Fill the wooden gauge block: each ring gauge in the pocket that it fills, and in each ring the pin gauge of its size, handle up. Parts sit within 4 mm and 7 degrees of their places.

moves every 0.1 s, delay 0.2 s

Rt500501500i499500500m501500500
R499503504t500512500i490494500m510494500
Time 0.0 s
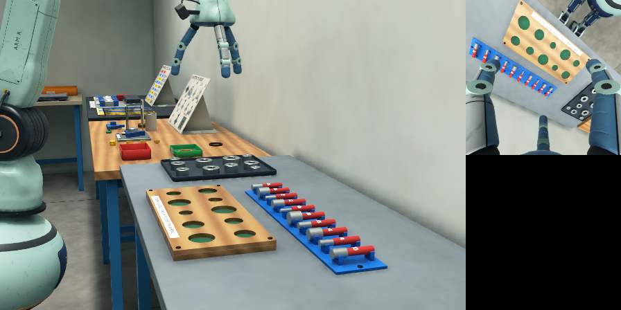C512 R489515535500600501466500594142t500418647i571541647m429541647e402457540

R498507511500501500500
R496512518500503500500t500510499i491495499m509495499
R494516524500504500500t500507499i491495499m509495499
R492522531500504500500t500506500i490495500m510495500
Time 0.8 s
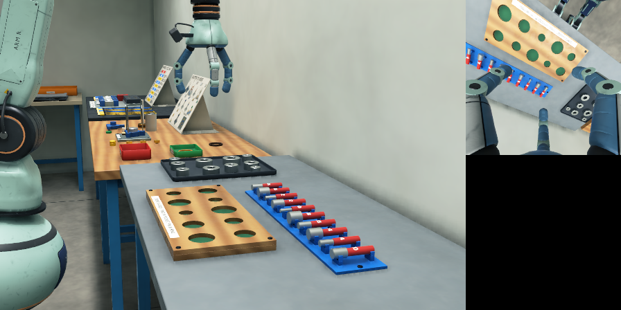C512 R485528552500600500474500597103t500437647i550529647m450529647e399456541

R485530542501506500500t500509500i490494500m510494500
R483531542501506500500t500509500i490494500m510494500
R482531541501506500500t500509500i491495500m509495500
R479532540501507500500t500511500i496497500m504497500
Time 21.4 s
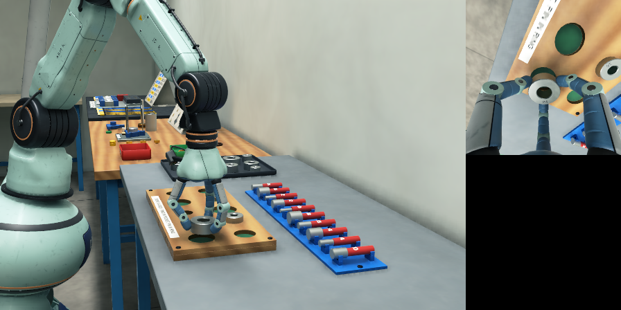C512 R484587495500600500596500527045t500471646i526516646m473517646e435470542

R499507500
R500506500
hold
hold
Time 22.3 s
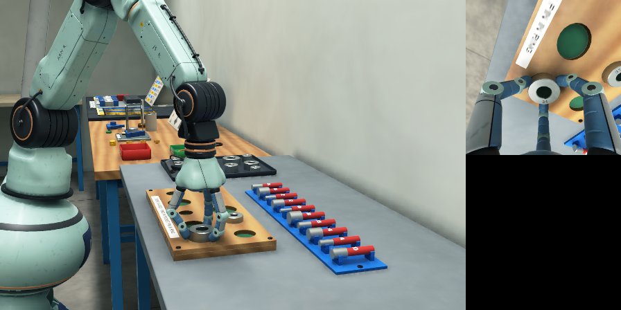C512 R484591495501600500596500527046t500470646i527516646m473516646e436471541

R500489502t500492500i507504500m493504500
R501484511i505503500m495503500
R502482522t500495500m497501500
R504488536i501500500
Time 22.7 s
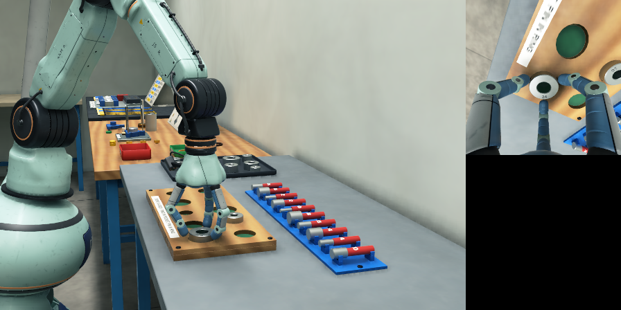C512 R484588495500600500596500527057t500465646i532519646m468519646e435470542

R505496547
R505500552
R505500553
R506501553
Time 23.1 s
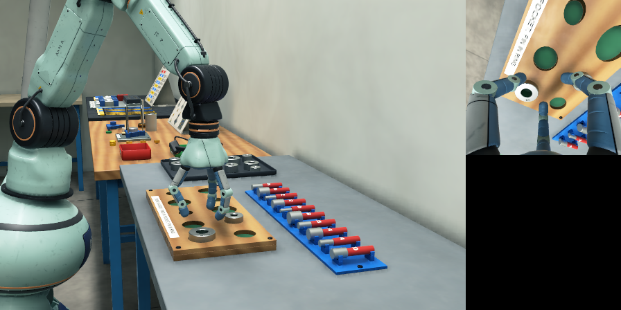C512 R485584510500600499596500527064t500460646i535520646m465520646e431466551

R506501552
R505500553
R505500553
R505500553
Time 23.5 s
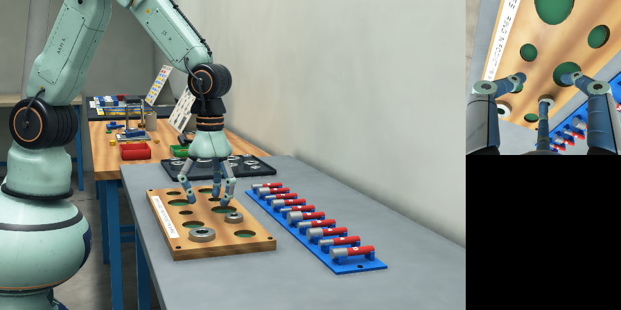C512 R488584533500600499596500528064t500460646i535520646m465520646e428463560

R506501553
R506501553
R506500553
R506500552
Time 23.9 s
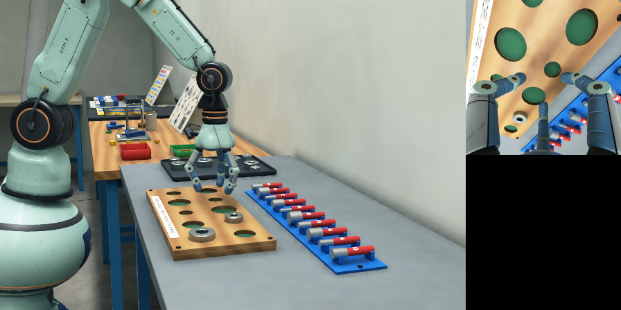C512 R490584557500600499596500527064t500460646i535520646m465520646e426462567

R506501553
R506501553
R506500553
R506500553
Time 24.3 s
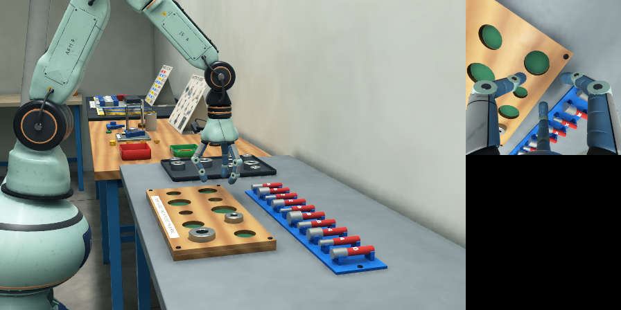C512 R492584580500600499596500527064t500460646i535520646m465520646e427463573

R506501553
R506501553
R506501553
R506501553
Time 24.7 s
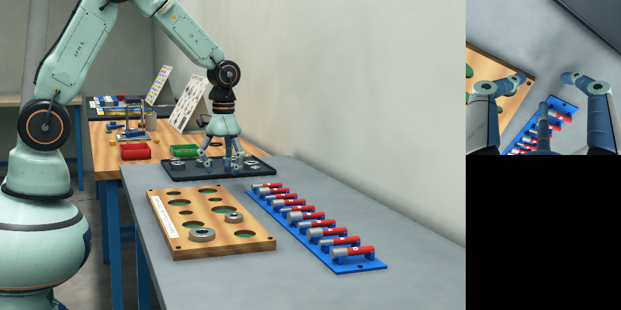C512 R494584603500600499596500528064t500460646i535520646m465520646e431466580

R506501552
R506500553
R506500551
R505501546
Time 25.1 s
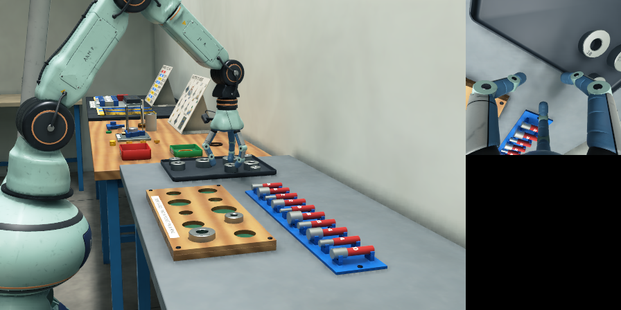C512 R496585627499600499596501528064t500460646i535520646m465520646e436471590

R504501538
R503500527
R502500516
R501500507
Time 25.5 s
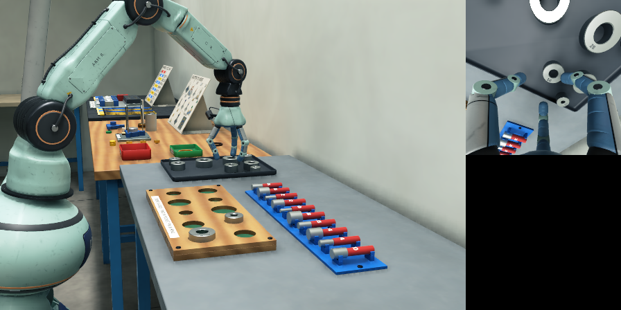C512 R498585647499600500596501528064t500460646i535520646m465520646e440478600

hold
hold
hold
hold
hold
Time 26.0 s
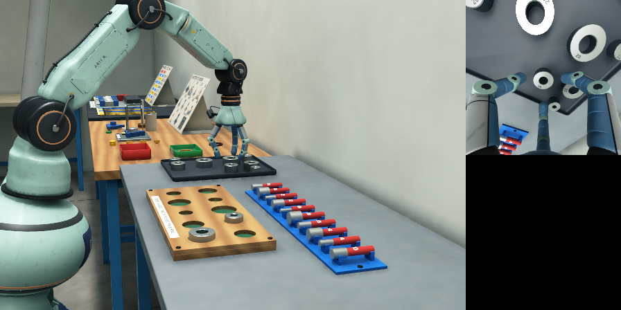C512 R499585651499600500596500528064t500460646i535520646m465520646e440480602

hold
R500505500t500502500i497498500m503498500
R500510500t500511498i486492496m514491496
R501515500t500504500i495497499m505497499
R501518499500500499500t500513497i485491495m516491495
R500516499t500497501i505503502m495503502
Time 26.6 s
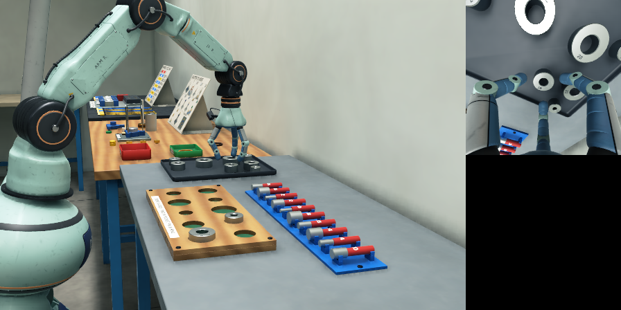C512 R499587651499600500596500528055t500464646i530518646m470517646e441481603

R500511500
R500507500i510505503m490506503
Ri504502501
Rm499501500
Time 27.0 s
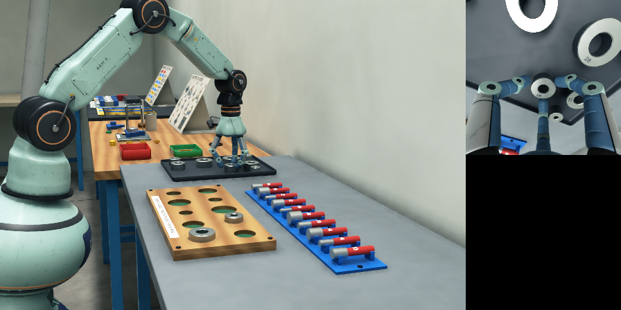C512 R499593651500600500596500528049t500466646i528516645m473516646e443483604

hold
Rt500505500i495497500m505497500
R500501500t500511500i490494500m510494500
Rt500508500i493496500m507496500
R500501500t500506498i491495497m509495497
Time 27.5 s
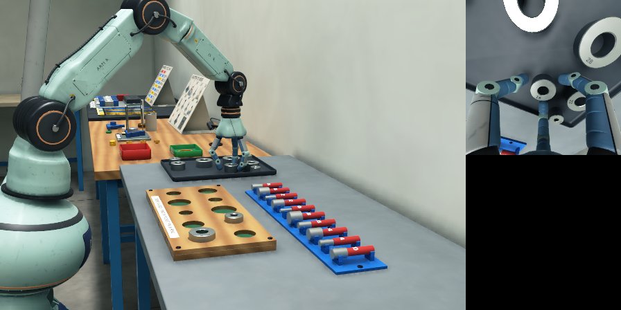C512 R499594651500600500596500528054t500465646i530517646m470518646e443483604

R500501501t500514494i481489491m519489491
Rt500523489i471484483m529483483
R500499500t500524489i471483482m530483482
Rm529483482
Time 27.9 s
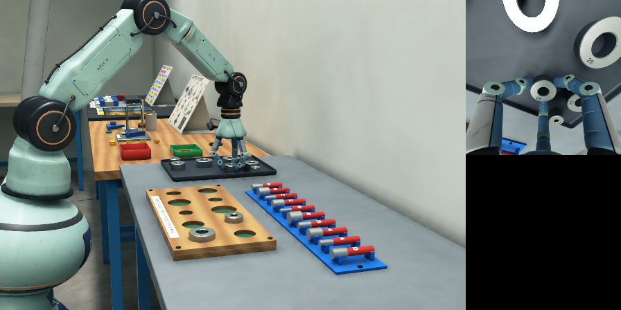C512 R499595651500600500596500528038t500473646i523513646m477514646e443483604

R500497500
R500493500
R500488499m528482482
R500480494
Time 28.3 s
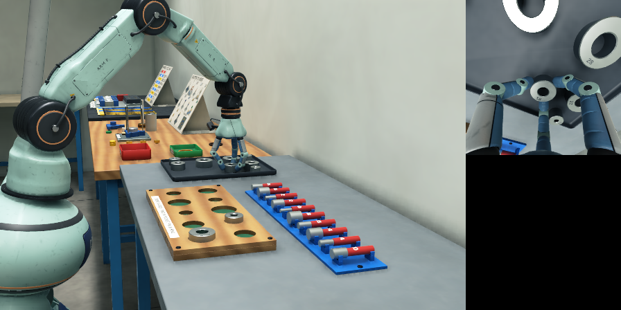C512 R499594651500600500596500528036t500474645i522512645m478514645e443483604

R500474487
R501481471
R502492455
R503498448
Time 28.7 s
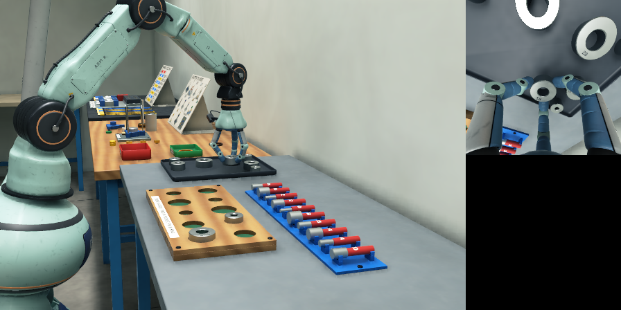C512 R499586648500600500596500528036t500474645i522512645m478514645e440479601

R502499447
R502499448
R502499448
R502499448499500501500
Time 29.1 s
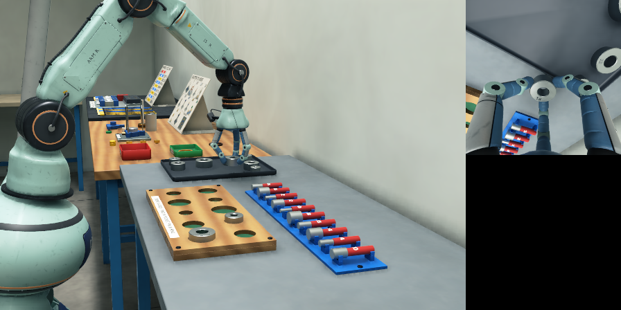C512 R500584627501600501596499528036t500474645i522512645m478514645e438473590

R502499448m528481482
R502499448
R503498448
R502499449
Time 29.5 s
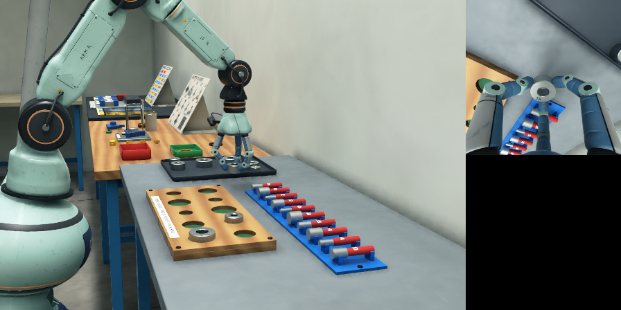C512 R501584604500600501596500528036t500474645i522512645m478514645e436469581

R502499448
R503499448
R503499448
R502499448
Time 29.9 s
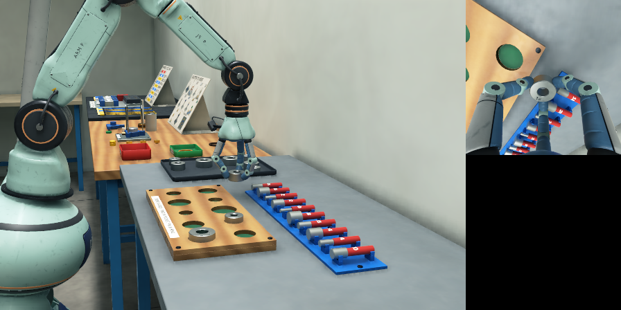C512 R503584581500600501596500528036t500474645i522512645m477513645e434467573

R502499449
R502499449
R503499448
R503499448
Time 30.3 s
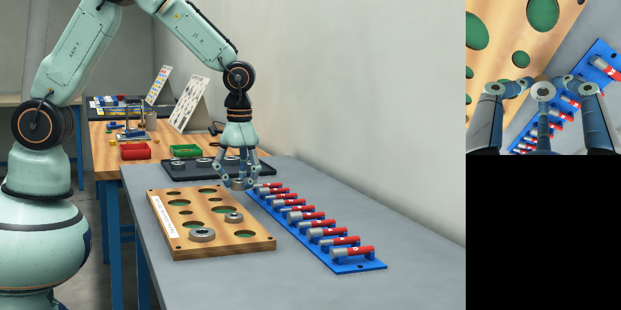C512 R504583558500600501596500528036t500474645i522512645m477513645e435467566

R502499448i472485483m528480482
R503499447
R503499448
R503499449
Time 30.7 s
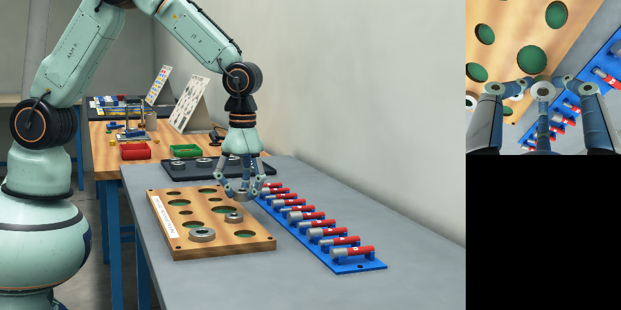C512 R505583535500600501596500528036t500474645i522512645m477513645e438469558

R502499450
R502499455
R502499462
R501499474
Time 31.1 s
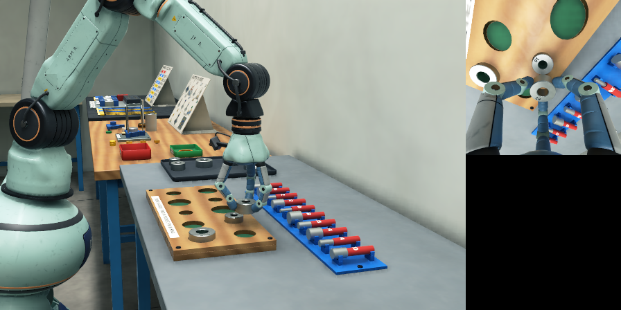C512 R506583512500600501596500528036t500474645i522512645m477513646e442473548

R500500485
R500499494
hold
hold
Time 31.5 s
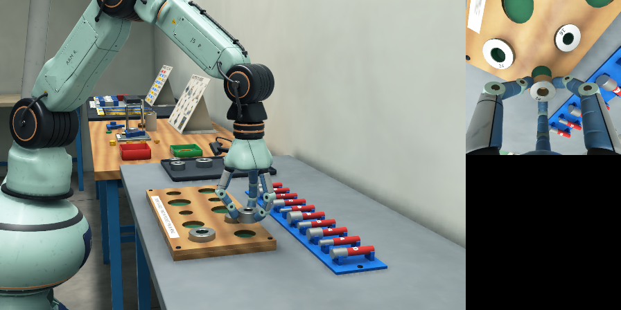C512 R507583500500600500596500528036t500474645i522513645m477512646e444477543

R500500500
hold
hold
Rt500524488i473483483
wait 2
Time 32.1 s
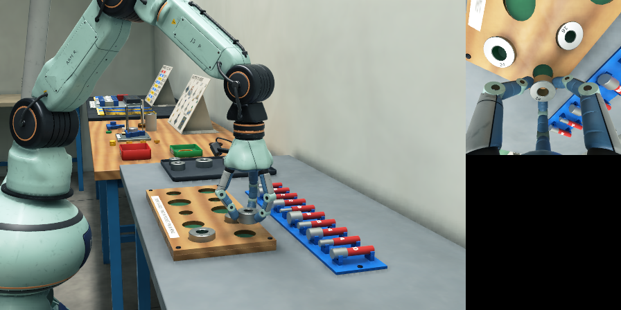C512 R507583499500600500596500528036t500474645i522513645m477512646e444477542

R498503502
R497507504
R497510504
R497512503
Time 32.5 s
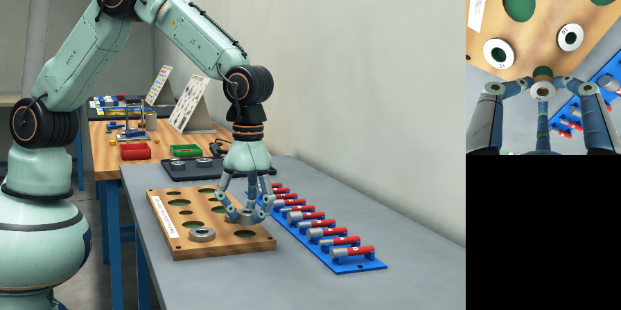C512 R506584500500600500596500528036t500473645i522512645m477513646e444477542

R498511502
R500509501
R500507500
R500505500
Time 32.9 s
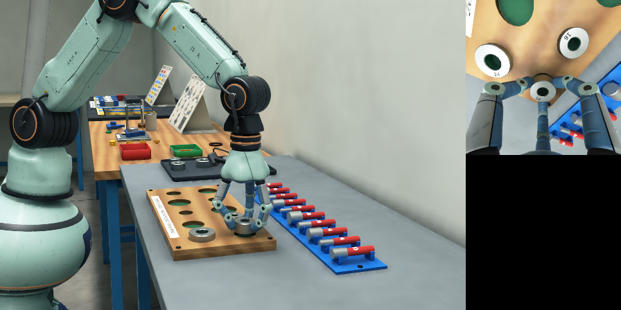C512 R505589501500600500596500528036t500474645i522512645m477513646e445477542

R500503500
hold
hold
Rt500513495i486491494m516490493
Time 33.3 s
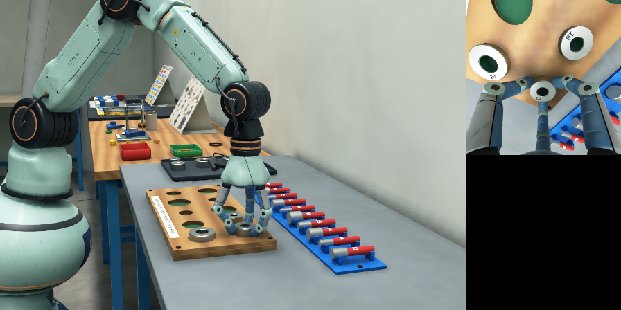C512 R505591501500600500596500528036t500473645i522512645m477512645e446478542

Rt500499500i499500500m501500500
R500499500t500498500i502501500m498501500
R500498500t500497500i503502500m497502500
R500493500t500494500i506504500m494504500
R500488502t500493500i507504500m494504500
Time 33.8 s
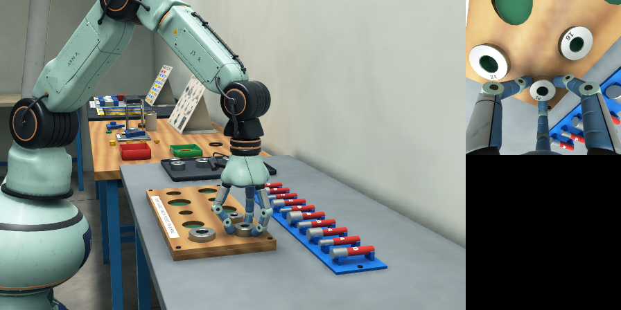C512 R505591501500600500596500528041t500470646i524513646m475514646e446478542

R501484511t500496501i505504501
R502482522
R502489536
R503497548
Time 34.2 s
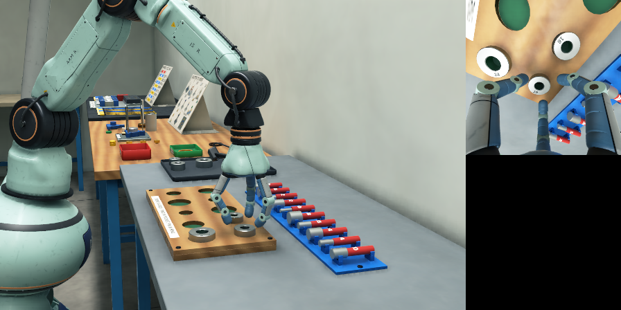C512 R506585504501600500596500528055t500464646i530517646m469518646e444476544

R504500553i501500500m500500501
R503500554
R503500553
R504500553
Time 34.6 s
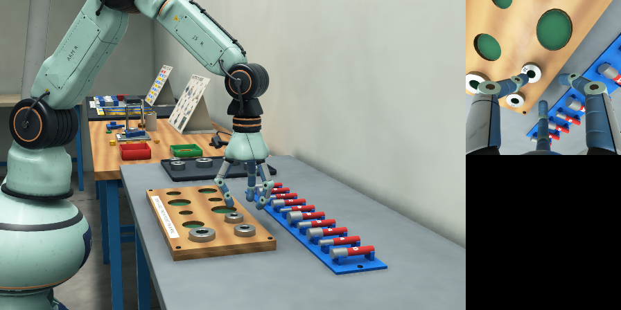C512 R507583525500600499596500528056t500464647i531518647m468518647e441472553

R503501553
R503501553
R504501553
R504500553
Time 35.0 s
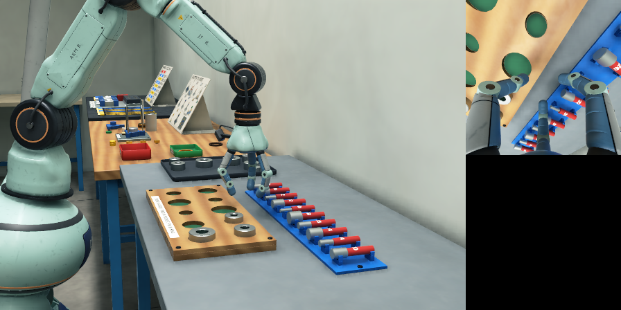C512 R508584549500600499596500527056t500464647i531518647m468518647e439470562

R504500553
R504500553
R503501552
R503501553
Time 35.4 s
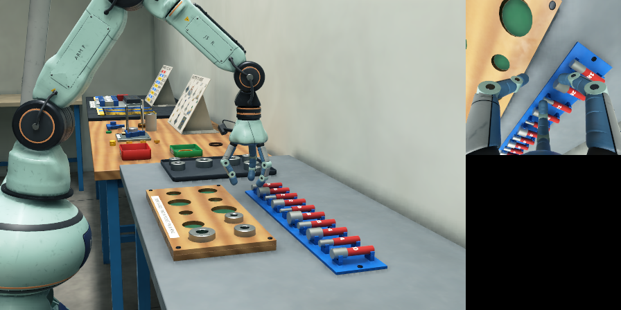C512 R510584572500600499596500528056t500464647i531518647m468518647e439470570

R504500553
R504500553
R504501553
R503501554
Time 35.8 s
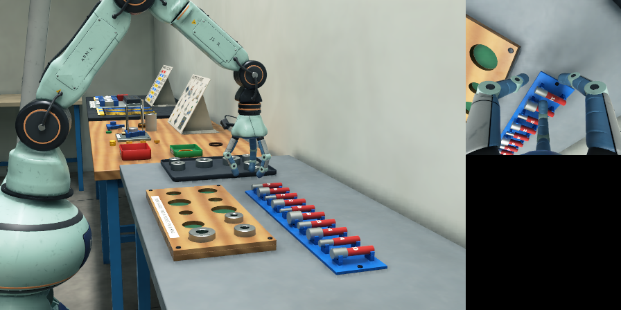C512 R511584596500600499596500527056t500464647i531518647m468518647e441472578

R503501554
R504500553
R504500553
R503501552
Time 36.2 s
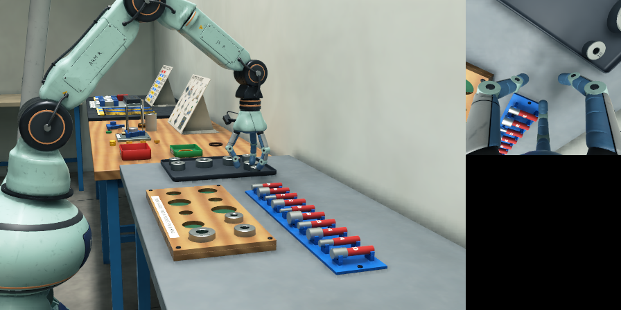C512 R512584620500600499596501528056t500464647i531518647m468518647e444476588

R503501552
R504501552
R503501547
R502501538
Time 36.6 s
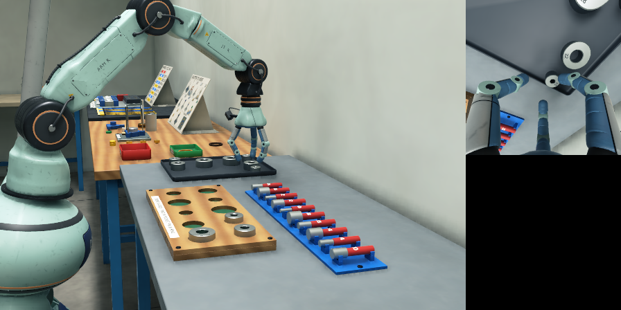C512 R514585643500600499596501528056t500464647i531518647m468518647e447484599

R502500526
R502500516
R501500508
R500500502
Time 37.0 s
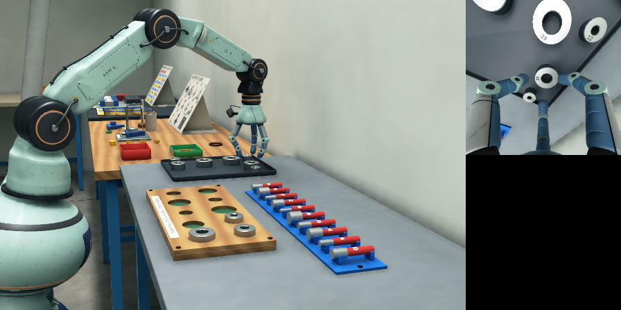C512 R515585658500600500596501528056t500464647i531518647m468518647e450492608

hold
hold
hold
hold
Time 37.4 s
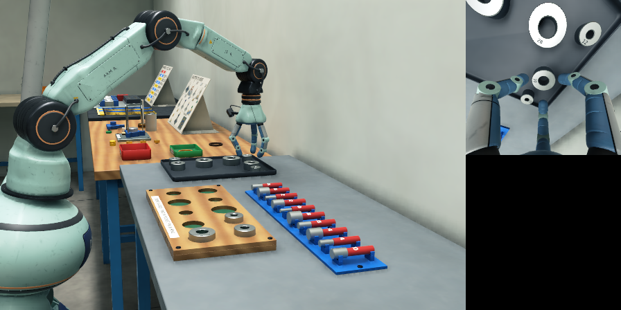C512 R514585659500600500596500528056t500464647i531518647m468518647e450493609

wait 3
R500505500t500497500i503502500m498502500
R501510500500501499500
R501516500
R501518500500500500500
R500516500
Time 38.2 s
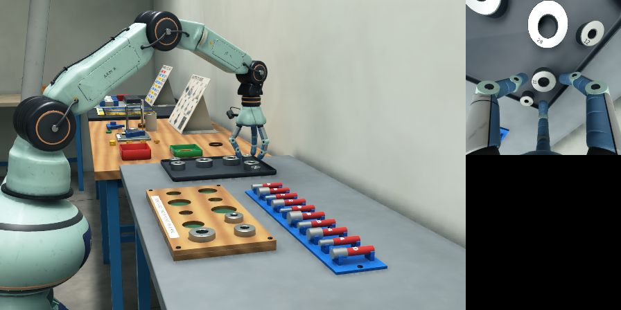C512 R515587659500600500596500527060t500462647i533519647m467519647e450493609

R500512500
R500506500
R500502500
hold
